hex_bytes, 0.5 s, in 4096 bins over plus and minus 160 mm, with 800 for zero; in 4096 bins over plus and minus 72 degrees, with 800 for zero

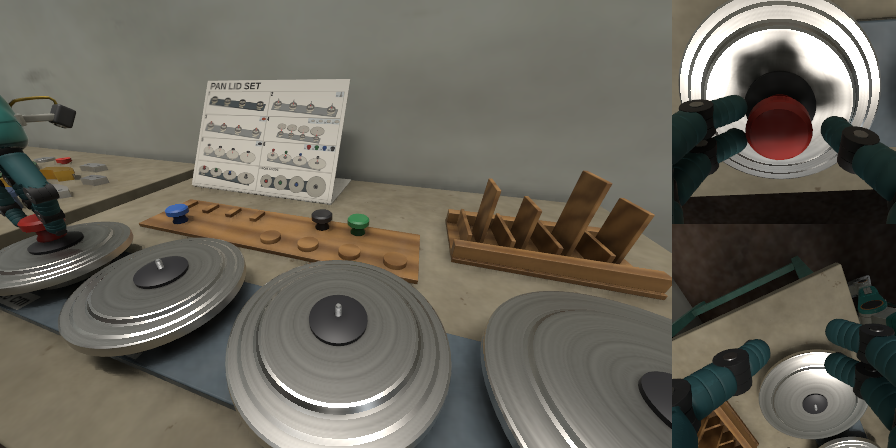R 470 -47 -46, 0 100 0, -64 0 -77, 33, tips 0 -17 145, 12 33 146, -12 33 146. L -384 146 280, 0 100 0, 91 0 -41, 45, tips 0 32 146, 12 -30 147, -12 -31 147. Base. Head 19 29. Camera 234, 0 49 87, 100 0 0

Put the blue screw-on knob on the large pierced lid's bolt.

800800800800800800BCC8008008008008008008008008008BF80F6FE803809793A3A800800800800800800800800800800800800800800
